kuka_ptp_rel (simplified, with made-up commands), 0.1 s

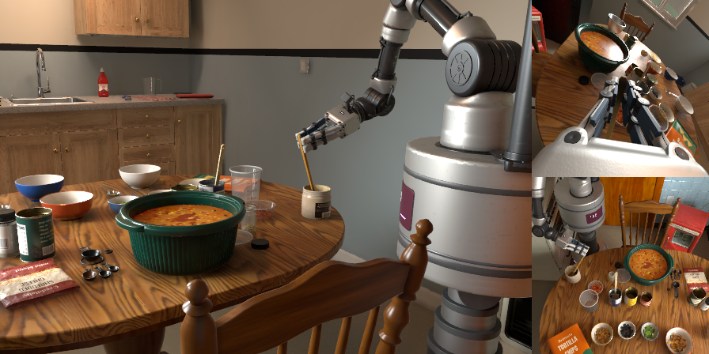R joints 65 52 109 75 69 2, 414 -275 252, 77 49 -42, 62 -73 29, 15. Torso joints 152. Camera 292 1090 483, 16 -96 -24, -98 -17 2

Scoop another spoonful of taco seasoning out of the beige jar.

PTP_REL {A1 -0.94, A2 -0.44, A3 0.53, A4 3.39, A5 -1.91, A6 1.39}
GRIP(0.0)
